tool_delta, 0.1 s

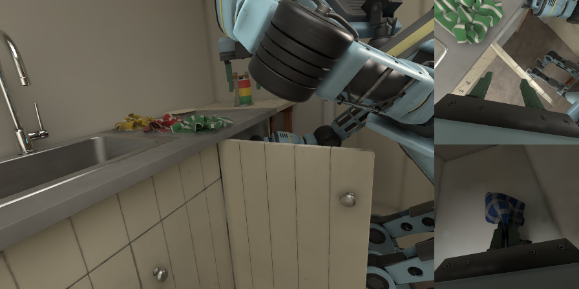R 31 454 1076, -55 74 37, 57 1 82, 8. L 72 17 624, 2 96 27, 99 1 -11, 61. Base. Camera 1064, -3 26 96, 99 12 0

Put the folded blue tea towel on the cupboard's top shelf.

R500500501500500500497 L500499500 B504501500
